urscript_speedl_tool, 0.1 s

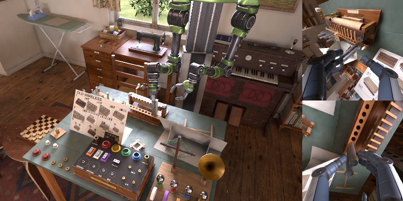R 44 909 1097, 1 100 6, -2 -6 100, 27, tips 0 -22 145, 12 21 147, -12 21 147. L 200 892 1145, -76 64 -5, 58 66 -48, 44, tips 0 31 145, 12 -31 147, -12 -30 147. Base. Camera 1133, 2 64 77, 100 -3 0

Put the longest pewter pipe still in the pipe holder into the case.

speedl(in_tool([0.123, 0.063, -0.126, 0.00, 0.00, 0.00]), a=5) # right
rq_move(201) # right
set_thumb([0.000, 0.000, 0.000]) # right
set_index([0.000, 0.000, 0.000]) # right
set_middle([0.000, 0.000, 0.000]) # right
speedl(in_tool([0.000, 0.000, 0.000, 0.00, 0.00, 0.00]), a=5) # left
rq_move(166) # left
set_thumb([0.000, 0.000, 0.000]) # left
set_index([0.000, 0.000, 0.000]) # left
set_middle([0.000, 0.000, 0.000]) # left
set_base([0.000, 0.000, 0.00])
